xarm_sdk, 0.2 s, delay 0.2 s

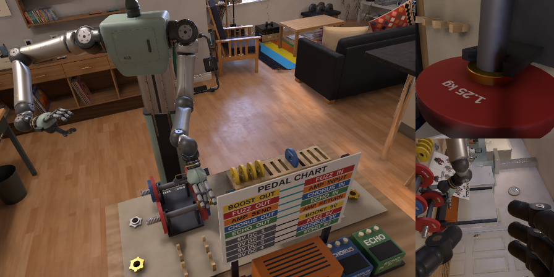R 440 -276 370, 18 98 4, -1 -4 100, 45, tips 0 -32 145, 23 31 146, 0 31 146, -23 31 147. L 683 282 104, 55 21 -81, -76 -28 -59, 121, tips 0 72 145, 23 -102 130, 0 -67 147, -23 -101 130. Base. Camera 1453 372 980, -81 -5 -59, -1 100 -8
right.set_servo_cartesian([440.3, -276.2, 369.8, 87.8, 0.2, 169.3])
right.set_gripper_position(303)
right.move_thumb(0.0, -32.0, 145.1)
right.move_index(23.0, 30.8, 146.1)
right.move_middle(0.0, 30.6, 146.3)
right.move_ring(-23.0, 30.5, 146.5)
left.set_servo_cartesian([682.6, 281.7, 103.8, -143.7, 0.3, -69.5])
left.set_gripper_position(812)
left.move_thumb(0.0, 71.6, 145.0)
left.move_index(23.0, -102.1, 129.6)
left.move_middle(0.0, -66.7, 146.8)
left.move_ring(-23.0, -101.5, 130.1)
base.move(0.0, 0.0, 0.0)

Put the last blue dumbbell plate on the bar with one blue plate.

right.set_servo_cartesian([440.3, -276.2, 369.8, 88.0, 0.2, 169.4])
right.set_gripper_position(307)
right.move_thumb(0.0, -32.4, 145.2)
right.move_index(23.0, 30.9, 146.0)
right.move_middle(0.0, 30.7, 146.2)
left.set_servo_cartesian([678.9, 284.4, 107.5, -143.7, 0.3, -69.4])
left.set_gripper_position(806)
left.move_thumb(0.0, 70.9, 145.0)
left.move_index(23.0, -102.4, 129.3)
left.move_middle(0.0, -66.3, 146.9)
left.move_ring(-23.0, -102.8, 128.8)
base.move(0.0, -0.1, 0.0)
